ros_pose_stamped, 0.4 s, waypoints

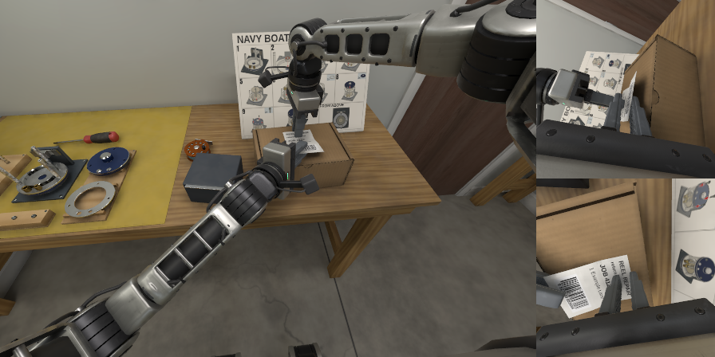R 572 -131 113, 2 0 -100, 100 6 2, 15. L 479 -121 126, 76 -63 -17, -23 -1 -97, 13. Base. Head -6 49. Camera 116 -8 458, 65 -7 -76, -10 -99 0
right_pose: {position: {x: 0.5720, y: -0.1314, z: 0.1133}, orientation: {x: 0.686, y: 0.727, z: 0.006, w: 0.008}}
right_gripper: {position: 0.0147}
left_pose: {position: {x: 0.4795, y: -0.1211, z: 0.1262}, orientation: {x: -0.376, y: 0.665, z: -0.604, w: 0.226}}
left_gripper: {position: 0.0134}
base: {forward: 0.0000, left: 0.0000, turn_left: 0.000}
head: {pan: -0.100, tilt: 0.862}

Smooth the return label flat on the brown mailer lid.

right_pose: {position: {x: 0.5718, y: -0.1314, z: 0.1046}, orientation: {x: 0.686, y: 0.727, z: 0.005, w: 0.008}}
right_gripper: {position: 0.0143}
left_pose: {position: {x: 0.4677, y: -0.1105, z: 0.1285}, orientation: {x: -0.376, y: 0.665, z: -0.604, w: 0.226}}
base: {forward: 0.0001, left: 0.0000, turn_left: 0.000}
head: {pan: -0.102, tilt: 0.861}
